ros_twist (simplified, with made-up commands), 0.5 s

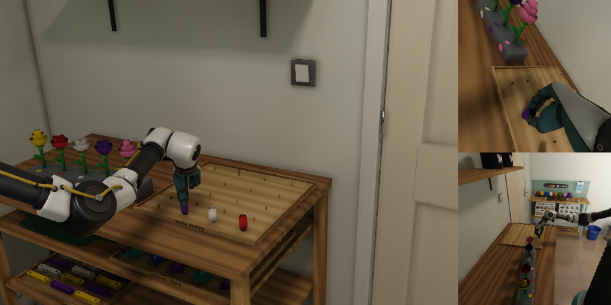R 517 -526 57, 0 0 -100, 96 27 0, 13, tips 15 33 125, 24 60 126, 6 61 126, -10 40 64, -21 39 57. Base. Camera -713 -872 693, 92 15 -37, 15 -99 -5

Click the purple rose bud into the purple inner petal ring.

twist: {linear: {x: 0.021, y: 0.037, z: 0.127}, angular: {x: 0.01, y: 0.00, z: -0.11}}
gripper: {position: 0.000}
thumb: {thumb_x: -0.001, thumb_y: -0.003, thumb_z: 0.000}
index: {index_x: 0.000, index_y: 0.000, index_z: 0.000}
middle: {middle_x: 0.000, middle_y: 0.000, middle_z: 0.000}
ring: {ring_x: 0.000, ring_y: 0.002, ring_z: -0.006}
little: {little_x: 0.000, little_y: 0.002, little_z: -0.003}
cmd_vel: {linear: {x: 0.000, y: 0.000}, angular: {z: 0.000}}
